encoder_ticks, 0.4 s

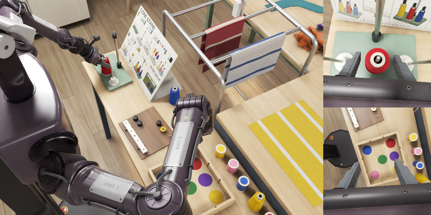R joints 129 54 -125 113 -61 25 -106, 470 -185 389, 6 29 -95, 98 -22 -1, 68. L joints 60 85 -115 83 1 3 -88, 435 559 97, 58 -1 -81, -1 -100 1, 64. Torso joints 889. Base. Camera 126 -639 1327, 28 52 -81, 88 -48 0
3516,2658,622,3331,1349,2338,839,68,2732,3019,737,2992,2058,2085,1045,64,889,0,0,2048

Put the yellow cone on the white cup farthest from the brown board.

3352,2747,637,3253,1457,2131,1046,68,2731,3018,736,2990,2059,2086,1045,64,889,0,0,2048
